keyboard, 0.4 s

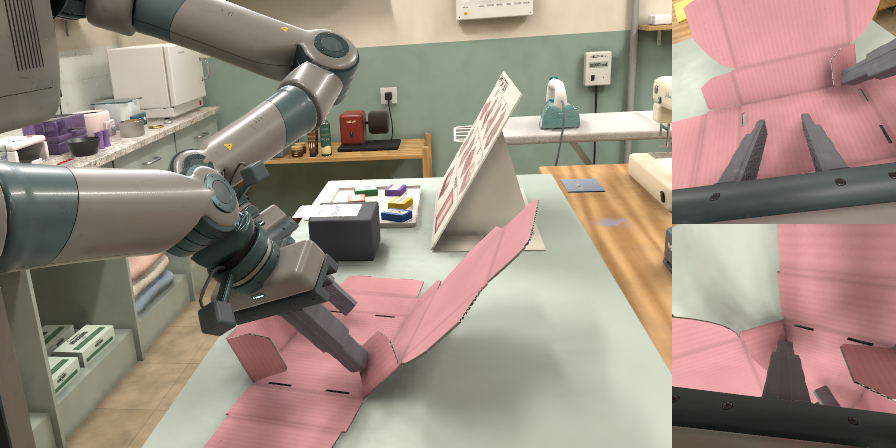R -6 368 700, 55 78 29, -79 37 49, 0. L -25 371 828, 70 67 -26, -37 3 -93, 50. Base. Camera 406, -2 29 96, 100 7 0

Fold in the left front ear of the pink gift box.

R> a29 r52 s36 k2 q5 j2 z23 L> a16 r46 w63 i14 e32 j9 x50
